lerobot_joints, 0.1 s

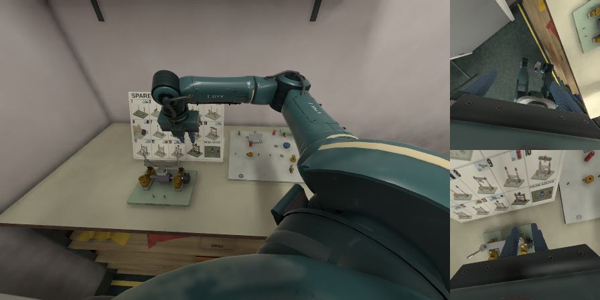R joints 96 47 -89 106 -105 99 102, 498 -247 1022, 26 -25 -93, -70 -71 -1, 26. L joints 136 50 -98 122 129 -98 72, 305 177 1164, 0 0 -100, 0 -100 0, 110. Torso joints 393. Base. Head -42 40. Camera 93 -57 1330, 57 -51 -64, -67 -74 0
{"right_j1.pos": 96.0, "right_j2.pos": 47.1, "right_j3.pos": -88.7, "right_j4.pos": 106.2, "right_j5.pos": -105.2, "right_j6.pos": 98.7, "right_j7.pos": 101.9, "right_grip.pos": 24, "left_j1.pos": 135.9, "left_j2.pos": 50.3, "left_j3.pos": -98.2, "left_j4.pos": 122.0, "left_j5.pos": 129.2, "left_j6.pos": -97.7, "left_j7.pos": 72.5, "left_grip.pos": 100, "t1.pos": 392.7, "forward.pos": 0.0, "left.pos": 0.0, "turn_left.pos": 0.0, "pan.pos": -42.1, "tilt.pos": 39.9}

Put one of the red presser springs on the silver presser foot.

{"right_j1.pos": 93.7, "right_j2.pos": 56.1, "right_j3.pos": -89.5, "right_j4.pos": 109.1, "right_j5.pos": -108.3, "right_j6.pos": 95.3, "right_j7.pos": 97.0, "right_grip.pos": 24, "left_j1.pos": 135.9, "left_j2.pos": 50.2, "left_j3.pos": -98.2, "left_j4.pos": 122.0, "left_j5.pos": 129.3, "left_j6.pos": -97.7, "left_j7.pos": 72.5, "left_grip.pos": 100, "t1.pos": 392.7, "forward.pos": -0.1, "left.pos": -0.1, "turn_left.pos": 0.0, "pan.pos": -42.0, "tilt.pos": 40.0}
